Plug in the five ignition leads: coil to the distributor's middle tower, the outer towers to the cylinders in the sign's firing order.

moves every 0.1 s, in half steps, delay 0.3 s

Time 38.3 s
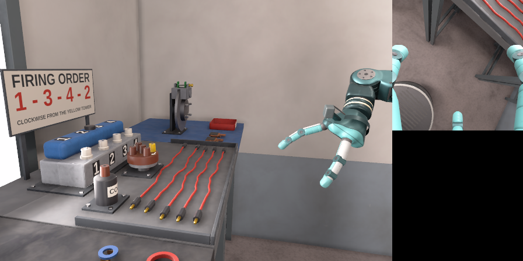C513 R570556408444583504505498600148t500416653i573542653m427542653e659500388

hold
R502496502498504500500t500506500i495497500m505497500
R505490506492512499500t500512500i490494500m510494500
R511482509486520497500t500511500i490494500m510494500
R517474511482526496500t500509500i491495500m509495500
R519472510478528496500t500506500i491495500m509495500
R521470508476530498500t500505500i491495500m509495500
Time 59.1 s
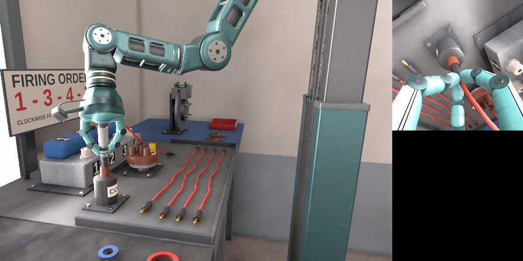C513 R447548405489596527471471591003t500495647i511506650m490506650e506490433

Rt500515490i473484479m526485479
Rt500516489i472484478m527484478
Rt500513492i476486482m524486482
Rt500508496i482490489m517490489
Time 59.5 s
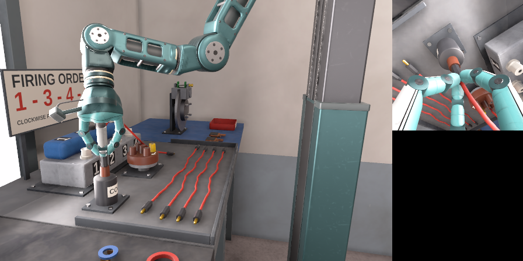C513 R446547405491596527471471591002t500495648i511506651m490506650e506490433

R492504499t500504498i487492492m513493492
R492502499t500502500i490494495m510494495
R492500499t500499500i492495495m508495495
Rt500493502i499499498m501500498
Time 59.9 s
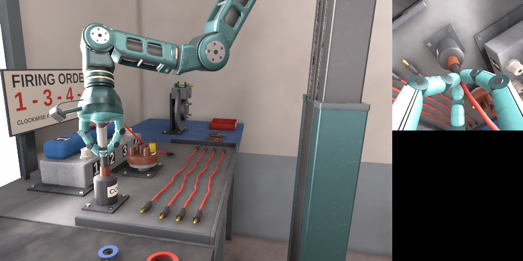C513 R446547405491596527471471591003t500495648i511506651m490506651e506490433

Rt500484504i507504501m493504501
Rt500483504i510506502m490506502
Rt500488502i510506502m490506502
Ri505503501m494503501
Rm498501500
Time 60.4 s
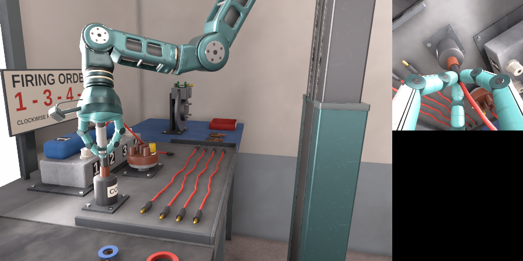C513 R446547405490596527471471591015t500484651i513508651m486508651e506490433

hold
R502498498502500502500
R502494494
R508482481508500503500
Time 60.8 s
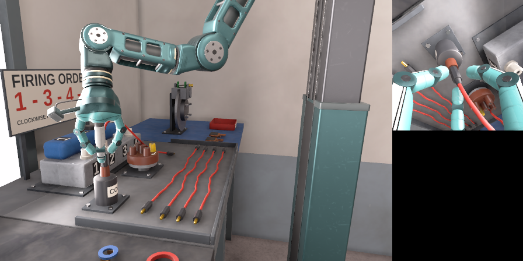C513 R445547405490596527471471591031t500476652i520512652m479512652e506490433

R513466461516500505500
R524462456517494507500i501500500
R535472467513482507500
R549490488511468507500
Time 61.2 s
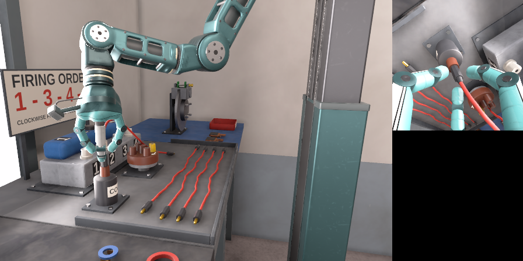C513 R446545403488594531471467590031t500476652i520512652m479512652e507489430

R555504511509458507500
R557518535511452507500
R554528553515446507500
R548534568518444506500
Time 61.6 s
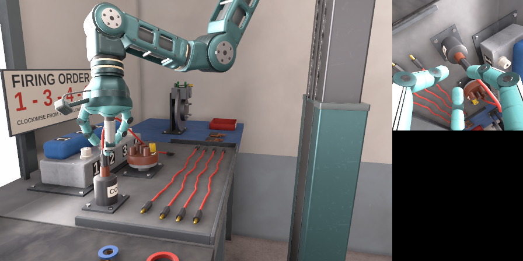C513 R454540397477590537459456580032t500476652i521512652m479512652e515493429

R543536582518444504500
R538538594520444502500
R534538601520444498500
R529536605521444494500
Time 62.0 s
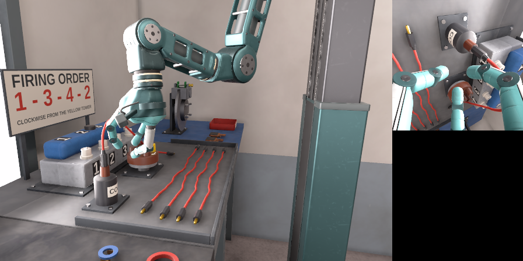C513 R464545409459585533435447554032t500476652i521512652m479512652e531499440

R527532607521444492500
R523526602521444488500
R522520598523446484500
R518516594524448480500
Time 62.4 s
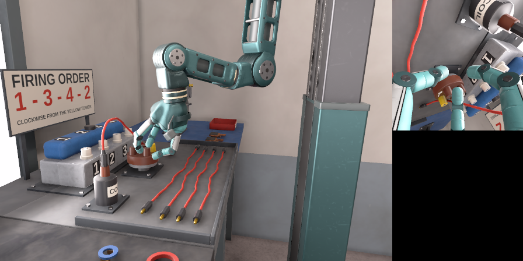C513 R471553431448582525419444516032t500476652i521512652m479512652e546500451

R515510588524450478500
R511504583526452474500
R507502579527456470500
R502500574527460466500
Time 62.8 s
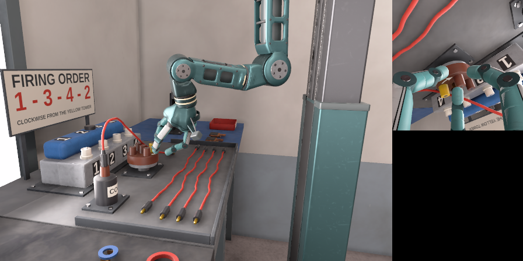C513 R476557451450585518415455474032t500476652i521512652m479512652e554499452

R498498570527462462500
R492498566528464458500
R489498559528466456500
R485500553528468456500
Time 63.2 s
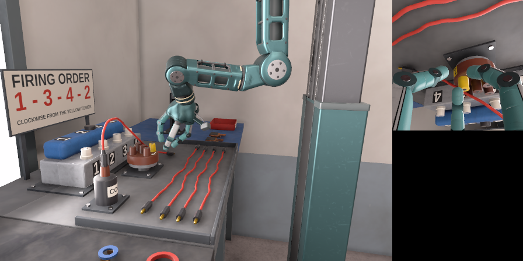C513 R478558468464591520421481442032t500476652i521512652m479512652e549500450

R482500547526470456500
R481502541526472454500
R477506536526474452500
R477512530524474456500
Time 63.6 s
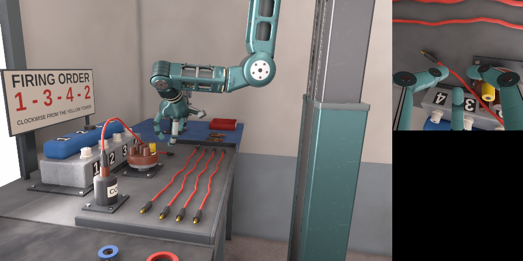C513 R477558480488594532438517424032t500476652i521512652m479512652e537500449

R480516524519476461500
R489520517514482471500
R495524514509488483500
R499522510505492490500
